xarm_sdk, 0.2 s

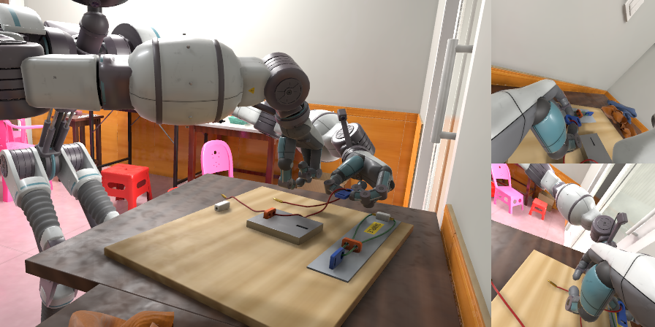R 814 106 835, 0 -1 -100, 1 100 -1, 6, tips 24 40 133, 26 77 136, 9 55 93. L 934 92 848, -6 -93 -37, -100 6 1, 7, tips 24 -37 134, 27 -74 136, 9 -56 79. Base. Camera 1256 -577 1078, -63 74 -24, 75 66 6
right.set_servo_cartesian([814.3, 106.4, 835.2, -179.2, 0.2, 179.5])
right.set_gripper_position(41)
right.move_thumb(24.0, 39.7, 133.4)
right.move_index(26.2, 77.2, 135.8)
right.move_middle(8.7, 54.6, 93.0)
left.set_servo_cartesian([933.8, 91.7, 847.9, 179.1, -68.2, -92.6])
left.set_gripper_position(52)
left.move_thumb(24.1, -37.5, 133.7)
left.move_index(27.0, -74.3, 135.5)
left.move_middle(9.1, -56.1, 78.5)
base.move(0.0, 0.0, 0.0)

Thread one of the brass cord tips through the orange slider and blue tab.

right.set_servo_cartesian([803.1, 104.7, 824.2, -179.6, 0.5, 175.5])
right.set_gripper_position(42)
right.move_thumb(23.5, 39.5, 133.6)
right.move_index(26.1, 77.1, 135.7)
right.move_middle(8.0, 55.5, 92.3)
left.set_gripper_position(0)
left.move_thumb(25.1, -44.0, 131.5)
left.move_index(27.6, -68.8, 132.8)
left.move_middle(9.2, -56.2, 78.5)
base.move(0.0, 0.1, 0.0)
